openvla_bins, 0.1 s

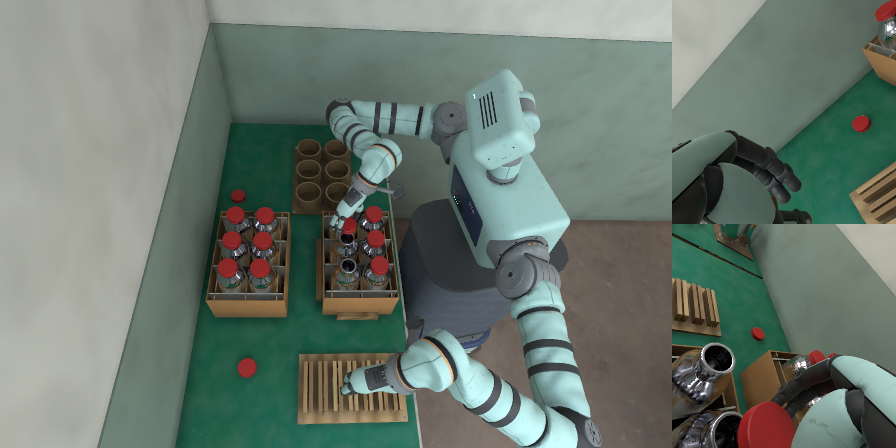R 26 1 990, -7 53 85, -78 51 -38, 40, tips 11 9 104, 20 61 105, 5 62 105. L 48 306 730, -6 54 84, 98 -13 16, 16, tips 12 -26 105, 20 -54 105, 5 -54 106. Base. Camera 1086, 6 -54 -84

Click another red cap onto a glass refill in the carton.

129 128 127 128 127 127 80 129 129 128 128 128 128 128 128 128 128 128 128 128 128 128 48 128 128 128 128 128 128 128 128 128 128 128 128
